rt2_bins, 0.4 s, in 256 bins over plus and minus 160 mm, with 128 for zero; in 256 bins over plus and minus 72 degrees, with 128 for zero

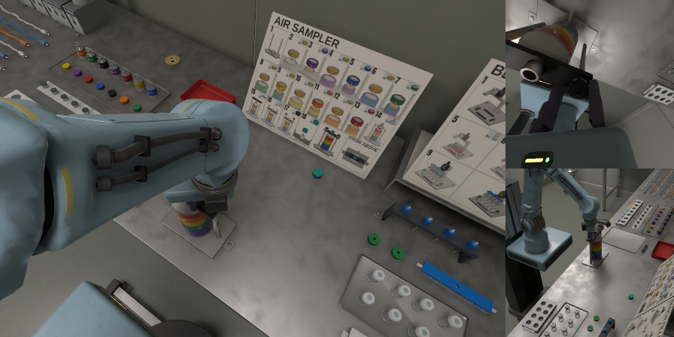R 430 24 210, 1 0 -100, 63 -78 0, 41. Base. Camera 285 -125 664, 45 26 -86, 55 -83 4

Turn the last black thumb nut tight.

0 132 137 128 127 128 211 109 128 128 128
